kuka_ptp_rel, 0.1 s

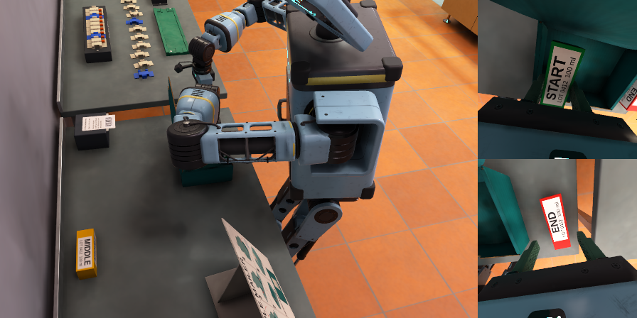R joints 76 64 -88 115 74 -78 30, 369 -317 912, -1 1 -100, 38 -92 -1, 75. L joints 92 8 -105 103 81 -76 113, 325 -30 925, -1 0 -100, 27 -96 0, 47. Torso joints 515. Base. Camera 235 967 1876, -1 -71 -71, -100 -4 6

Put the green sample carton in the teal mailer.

R: PTP_REL {A1 0.01, A2 -0.03, A3 0.00, A4 -0.05, A5 0.02, A6 -0.01, A7 -0.02}
L: PTP_REL {A1 -1.08, A2 -0.19, A3 -0.65, A4 -1.41, A5 -0.91, A6 0.70, A7 -0.85}
L: GRIP(45.3)
